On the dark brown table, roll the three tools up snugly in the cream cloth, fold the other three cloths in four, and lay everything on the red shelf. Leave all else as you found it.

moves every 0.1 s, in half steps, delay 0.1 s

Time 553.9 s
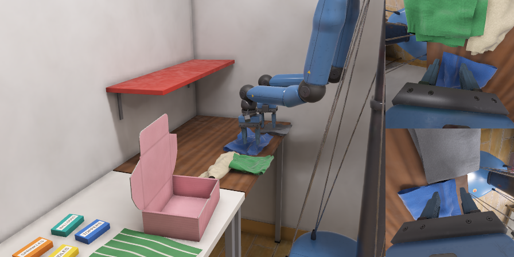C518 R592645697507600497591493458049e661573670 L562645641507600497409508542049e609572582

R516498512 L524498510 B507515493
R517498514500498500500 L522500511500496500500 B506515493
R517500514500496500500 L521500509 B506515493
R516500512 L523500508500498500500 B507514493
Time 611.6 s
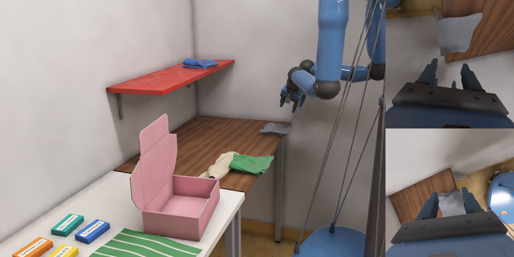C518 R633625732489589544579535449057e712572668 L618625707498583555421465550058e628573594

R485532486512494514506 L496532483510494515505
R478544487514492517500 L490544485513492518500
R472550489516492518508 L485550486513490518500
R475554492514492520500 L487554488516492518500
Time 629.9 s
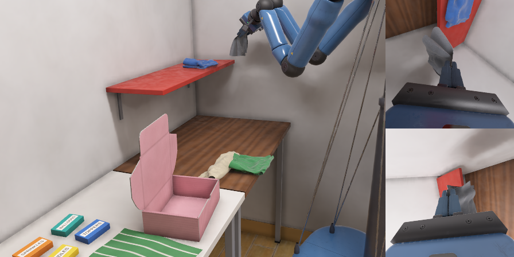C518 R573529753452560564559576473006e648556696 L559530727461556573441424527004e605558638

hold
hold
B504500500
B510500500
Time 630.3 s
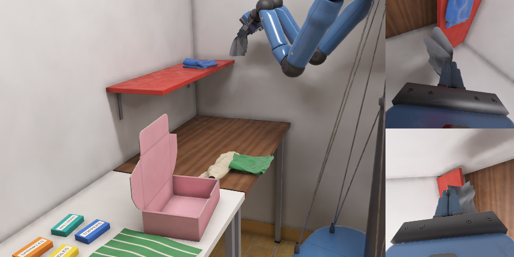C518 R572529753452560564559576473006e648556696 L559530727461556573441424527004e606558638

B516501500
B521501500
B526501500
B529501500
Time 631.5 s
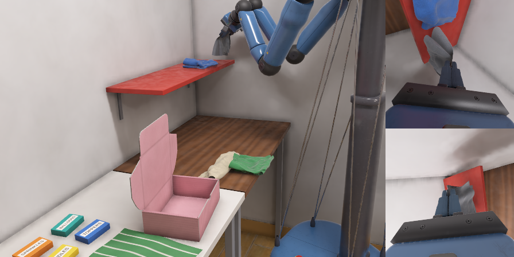C518 R551530770452560563559576473006e627556712 L538530744461556573441424527004e585558654

hold
hold
hold
hold
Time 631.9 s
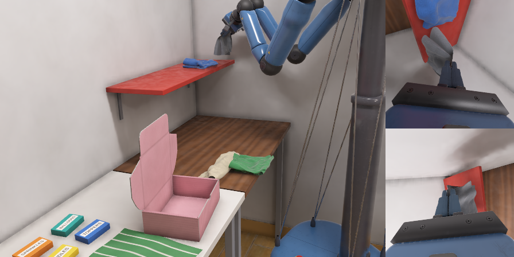C518 R552529769451560564559576473006e627556712 L539530743461556573441424527004e585558654

hold
hold
hold
hold
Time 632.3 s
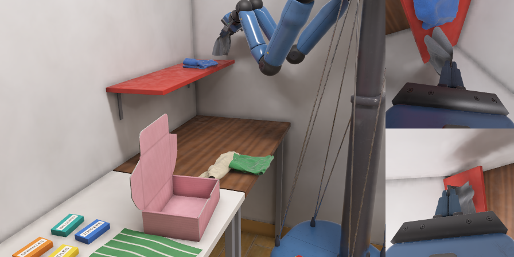C518 R551530769452560563559576473006e627556712 L538530744461556573441424527004e585558654

hold
hold
hold
hold
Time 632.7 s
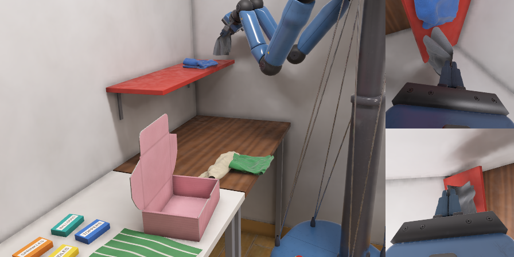C518 R552529769452560564559576473006e627556712 L539530743461556573441424527004e585558654

hold
R497498505 L498498504
R491498511 L493498511
R481500521 L481500521
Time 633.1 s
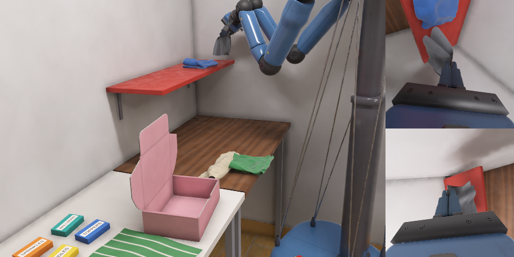C518 R551529770452560564559576473006e627555712 L538530744461556573441424527004e585558655

R472500532503502500500 L472500532503502500500
R463502540 L466500540
R457504542 L460500542503502500500
R454502542501502502500 L459500541
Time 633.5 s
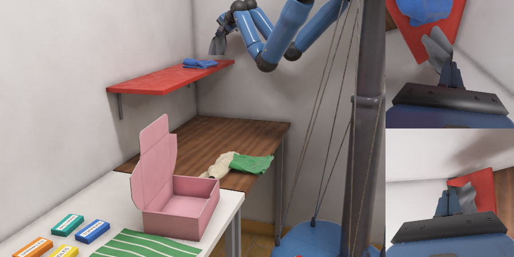C518 R544530777452559565559576473006e624552715 L532530752462555574441423527004e582555658

R454500539503504500500 L458500536503502500500
R453500535 L455500533502502499500
R451502532502500499500 L452502533500502497500
R451504532500500497500 L451502532
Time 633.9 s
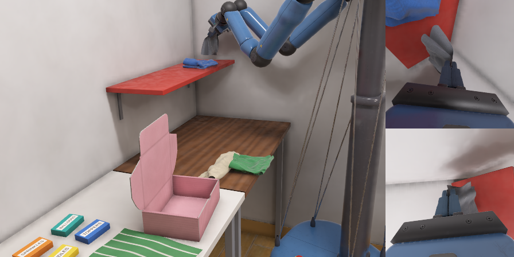C518 R533531786454559566559576473006e618546719 L522530760463555575441424527004e576550662

R449504533500502497500 L448504531500502497500
R449504533 L449506533
R448506531499500498500 L448508531500500497500
R445510531500500497500 L445510531
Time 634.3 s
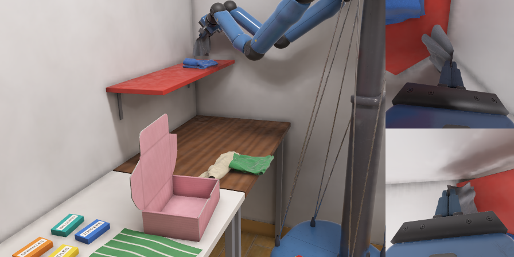C518 R522532794456560567560575472006e612537723 L510532768466556576440425528004e569543666

R445514528500500497500 L445514528499500498500
R457518518 L459518520499500498500
R472520511499500498500 L475520511500500497500
R489522502 L490522503
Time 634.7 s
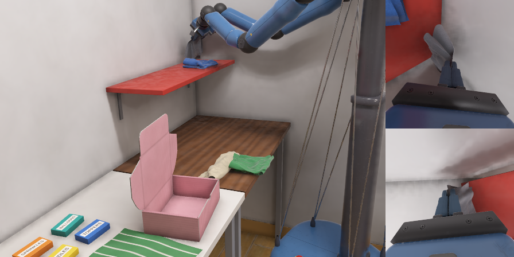C518 R511536799457561566562573472006e605525727 L499536773467557575438427528004e563535670

R503518497 L502520499
R512520495 L510518494
R515516493 L515516493
R522518489499500498500 L522518489499500498500
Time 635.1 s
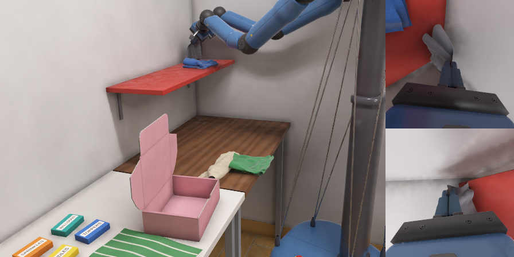C518 R512540799457562566562573472006e605526727 L500540773467557575438427528004e563536669

R528516487 L529516485
R531516487499500498500 L532518485499500498500
R532518485500500497500 L532516485
R529518485500500497500 L531516487499500498500
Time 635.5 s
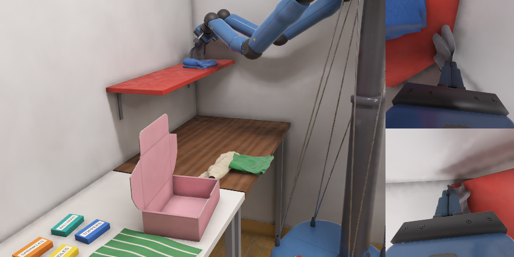C518 R518544796458563566563572471006e609533725 L506544770468558575437428529004e567541666

R528518487 L529518488
R525516489 L525518489500500497500
R521516490499500498500 L521514490
R515510493 L515510493
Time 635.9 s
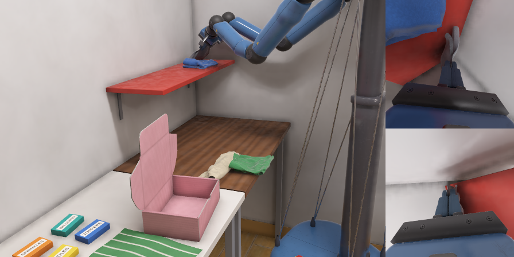C518 R524549793459564565564571471006e615541722 L512549767468559575436429529004e572547663

R509504495 L509506495499500498500
R504502499
hold
hold
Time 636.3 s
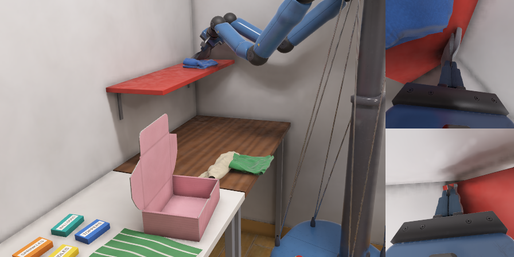C518 R525549793459564565564571471006e616542722 L513549766469559574436429529004e572548662

hold
R503502497 L504502499
R508506493 L509506495
R515512490499500498500 L516512491
R524516488 L524516488
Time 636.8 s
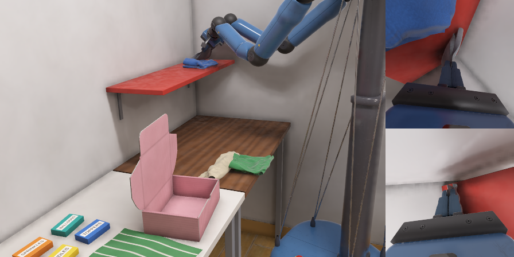C518 R526551792459564565564571471006e617543721 L515551766469559574436429529004e573549662

R529520485 L528520484499500498500
R531524484500500497500 L531522481
R533526483 L533524483499500498500
R531526481499502498500 L533526483
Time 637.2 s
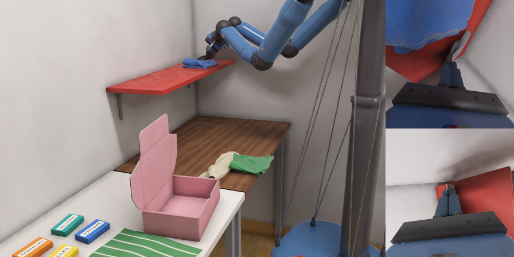C518 R533556789460565565565570471006e621549719 L521555762469560574435430530004e577553658

R531526481499502498500 L534526481500500497500
R533524483499500498500 L533526483500500497500
R531522484 L528522484497502497500
R526518488499500496500 L527516485
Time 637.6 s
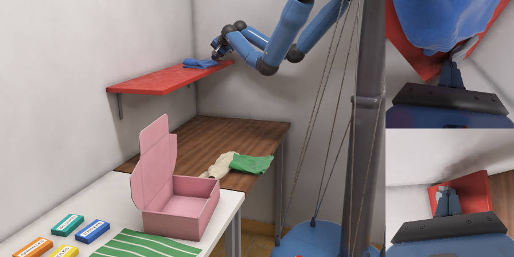C518 R541562784461566564566569470006e629556715 L529562758471561573434432531004e583559652

R521514490 L523512490500500497500
R516508491 L518508493
R512504495499500498500 L509506495499500498500
R506502498 L506504498
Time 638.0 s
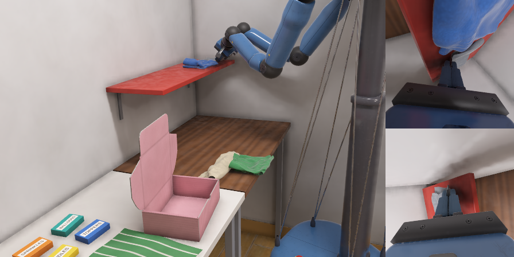C518 R544564782462567564567567469006e632558713 L533564756472562573433433531004e585561650

hold
hold
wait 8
R497496503500500500510 L497494500500500500512
R494494505500500500522 L496490501500500500524
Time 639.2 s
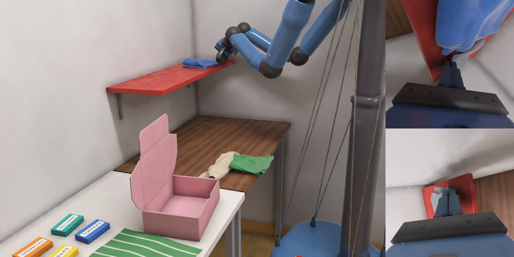C518 R545564782462567564567567469006e632558713 L533564756472562573433433531004e585561650

R493492504 L494488502
R496492501500500500532 L496490501500500500534
R497490500 L497492500
R502490499500500500514 L502492499500500500521
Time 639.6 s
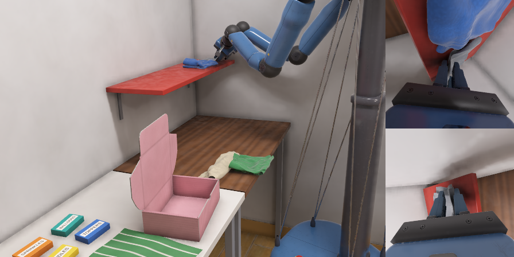C518 R543563783462567564567567469030e630557714 L532562757472562573433433531022e584560651

R506492498 L506492498
R510494497 L510494497
R513496494 L513496494
R516498491 L516496491
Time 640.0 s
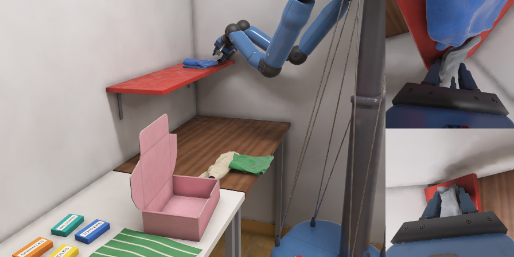C518 R544561783462567564567567469044e631557714 L533561756472562573433433531043e584560651

R519498492 L519496492
R521494490500500500503 L522494492500500500503
R521490490 L522492492
R521488490 L521488490
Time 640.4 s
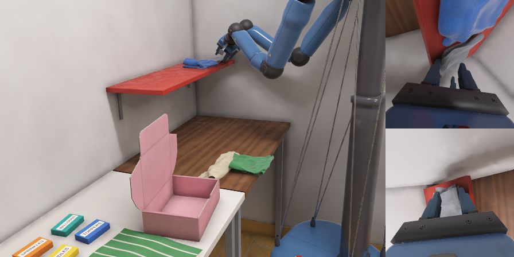C518 R549560781462567564567567469045e634560713 L537559754472562573433433531043e587562649

R521480490 L522480489
R522472489 L522472489
R523466490 L522466489
R523462490 L522462489
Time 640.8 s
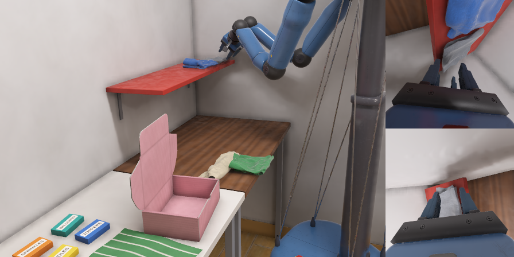C518 R553556779462567564567567469047e635560712 L541555752472562573433433531046e588562649

R522462489 L522462492
R519468492 L519466492
R512480495 L512480495
L504494499
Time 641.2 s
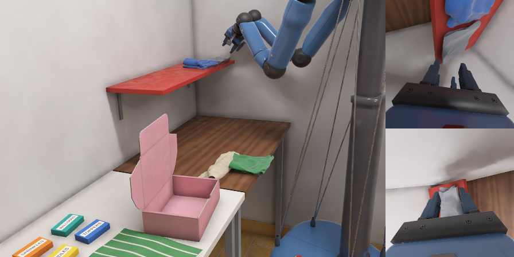C518 R558548777462567564567567469047e635560712 L546547750471562573433433531046e589562651

hold
hold
hold
hold
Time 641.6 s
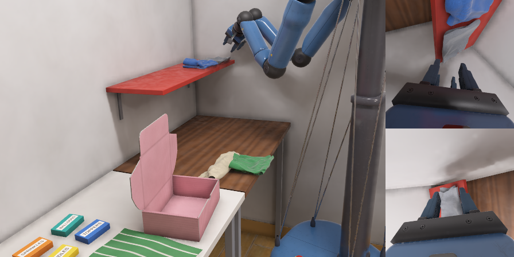C518 R558547776462567564567567469047e634560712 L547547750472562573433433531046e589561651

B498504503
B494511507
B490519512
L498496488502500499500 B486525517
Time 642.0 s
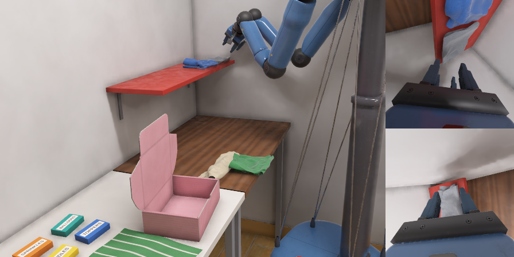C518 R557548774462568563568567469047e633560710 L545547748471562572433433531046e588561648

B483531521
B480537524
B478541527
B476542529
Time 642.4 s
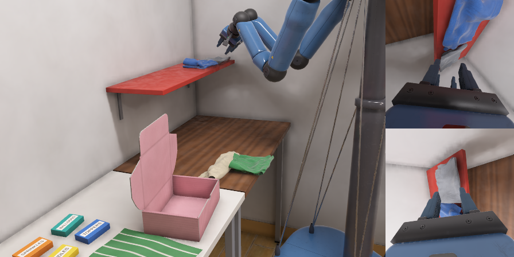C518 R543547748457567560570567475047e623560687 L534547721466562570430433525046e583561622

B475543529
B475543529
B476542528
B478539527
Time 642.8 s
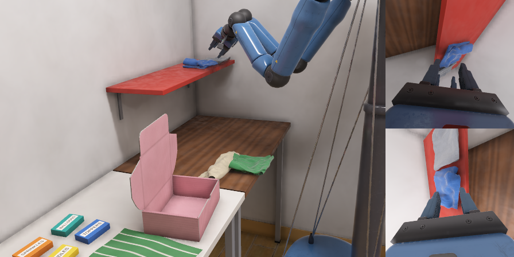C518 R531547719453567557572567480047e617560668 L524547691460562568428433520046e582561600

B481535524
B484530521
B487524516
B490517512
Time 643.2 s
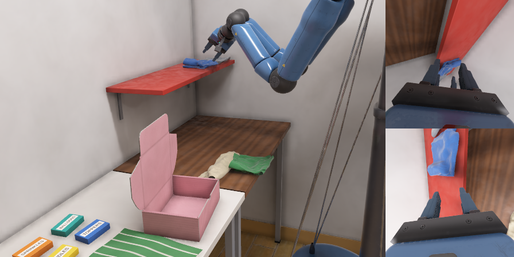C518 R522547691449567553573567486047e611560647 L517546662455562565427433514046e581561577

B494510507
hold
hold
hold
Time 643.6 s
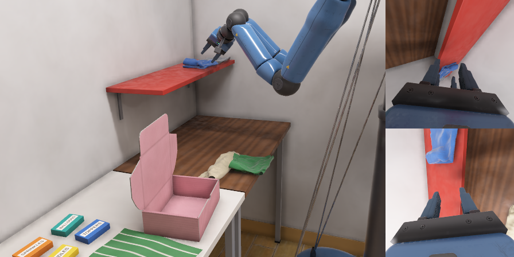C518 R520547682447567552573567488047e610560640 L516546653454562564427433512046e582561569

hold
hold
L499498494
hold
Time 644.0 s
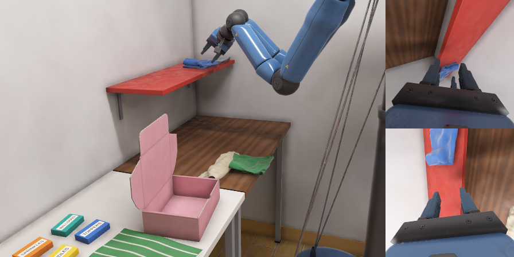C518 R520548684447567552573567487047e610560641 L515547655454562563427433513046e582561570

hold
hold
hold
R506504495497500499500 L502506495497500499500
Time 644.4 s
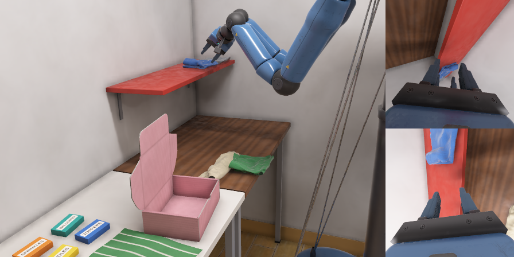C518 R520547683447567552573567487047e610560641 L515547654454562563427433512046e582561569

R514510482495500498500 L506510484495500498500
R525520468490502498500 L512520470490502498500
R534532455486502498503 L518532458486502498503
R543540446481502498500 L523542451481502498500
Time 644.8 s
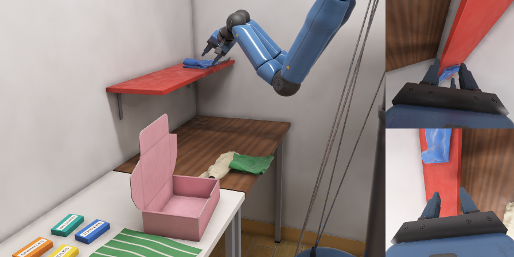C518 R523550679448570549574566484047e612561640 L517550651455565561426434516046e582562568

R546548443479502497500 L525548446479504497504
R543552442479502497500 L524552444479504497500
R541554443478502495500 L522554445479502497500
R539556443478502495500 L523556447480502496500
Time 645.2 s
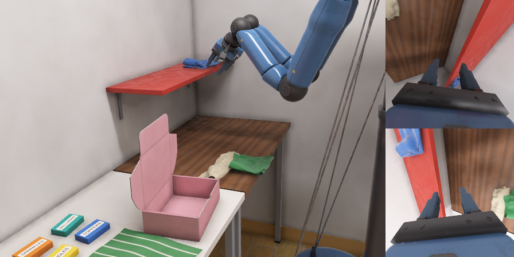C518 R533562665451579537575560472050e624567635 L522562638458576550425440529050e588567560

R536558445480500496505 L525558446481502493504
R532560447484498494500 L524560444486498494500
R530562448486496494500 L525564446489498492500
R529564449488496493500 L526566448491498491500
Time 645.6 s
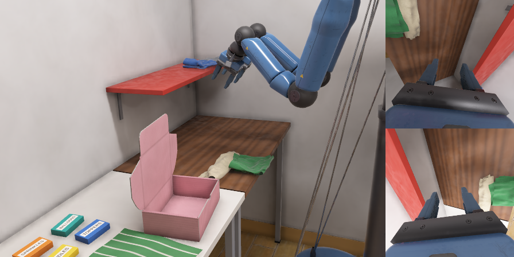C518 R540573655453584527576554465055e632570633 L527573627461582541423446535054e593570553

R525566450488496493504 L526566448489496492505
R526570452488496493500 L526568448489496492500
R527570454488494493500 L525570450491498491500
R528570456488496494500 L528570453492498493500
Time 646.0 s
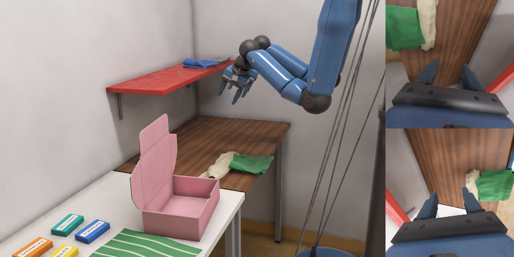C518 R546588643457589518580546462059e642572632 L533588615466588534419454537059e602573543

R528570458490496494504 L530568457493498495503
R530568461494496496500 L531568458494498496500
R531568463495498498500 L529570459495498498500
R534570464495500498500 L530570461
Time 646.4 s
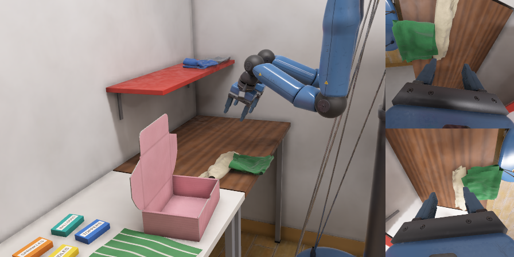C518 R553606633461591510583540462063e654573631 L540606605470591528417460538062e613573531

R532568465 L531568463497498499503
R529562468497498499500 L529562468496498497500
R525554474497498499503 L525554474497500499500
R518538482 L518538482497500499500
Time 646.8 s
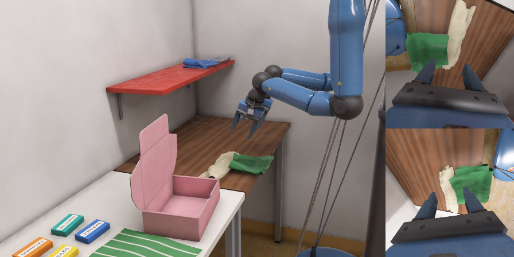C518 R560620626462592507584538461063e662573632 L546620597470592526416462538065e620572524

R511524490497500499500 L511522490
R505510496 L505510496
hold
L500500500
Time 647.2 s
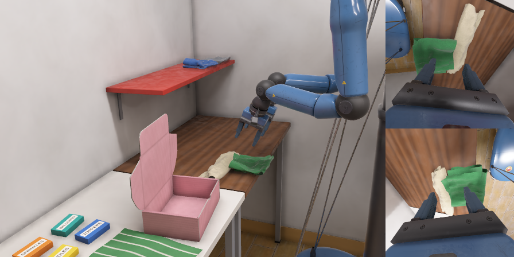C518 R562625624462592506584537461066e663573632 L549625595471592525416463539065e621572522

R500500500
hold
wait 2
R506502504501500502500 L504502500501500502500
R513506505504500503500 L512506497502500504500
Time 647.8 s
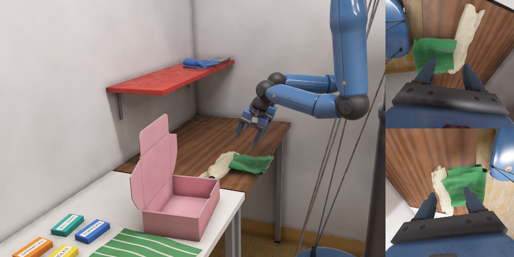C518 R562625624462592506584537461066e663573632 L549625595470592525416462539065e621572522

R528514507504500505500 L521514492503500505500
R537522509505502506500 L528520489503500507500
R545530510509502509500 L536528487504500509500
R547534506510502511503 L538534486505500511503
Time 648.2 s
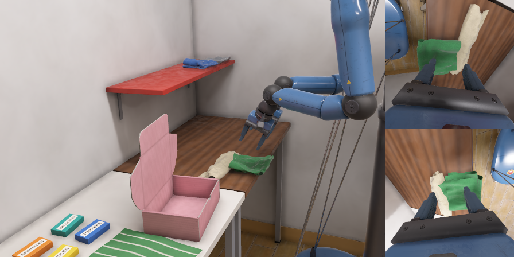C518 R568629626458590510582542462066e670572634 L554629593466590527418458538065e625571517

R543538502510502511500 L535538485506500513500
R539542497508502512500 L533542486507500514504
R533544491510500515500 L531544485508500516500
R530546488510500520500 L529546486510500520500
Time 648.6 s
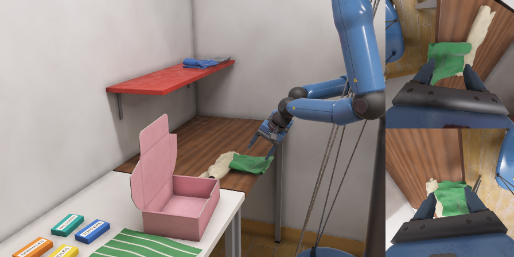C518 R578638626450585517577552464069e680570638 L561638590457585531422448535069e628568507

R523550489510500522500 L523550489510500522500
R516552492510500522500 L516552492510500522500
R507548497507500519500 L507548497509500518500
R502542499504500513500 L503542501507500514500
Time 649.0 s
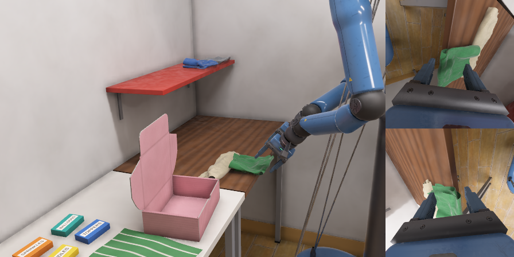C518 R582649623437574523568567469069e681569645 L566649588444574537432434531069e623566500

R500532500504500509500 L501530502504500509500
R500518500503500505500 L500518500503500505500
R500508500 L500508500
L500502500
